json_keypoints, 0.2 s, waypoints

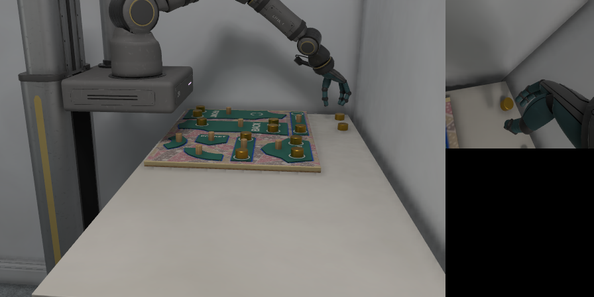R 604 263 60, 0 0 -100, 90 44 0, 39, tips 13 13 105, 18 65 106, 3 65 105. Base. Camera 416 -1176 365, -11 95 -31, 99 11 0
{"arm": {"points": [604.6, 263.6, 180.1, 577.7, 250.4, 60.2, 630.7, 276.3, 60.0], "thumb": [12.5, 13.2, 104.7], "index": [17.6, 64.6, 105.5], "middle": [3.1, 64.9, 105.2]}, "base": [0.0, 0.0, 0.000]}

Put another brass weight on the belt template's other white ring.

{"arm": {"points": [628.7, 281.8, 159.5, 602.7, 267.1, 39.6, 653.7, 296.4, 39.4], "thumb": [12.7, 13.0, 104.7], "index": [17.6, 64.2, 105.5]}}
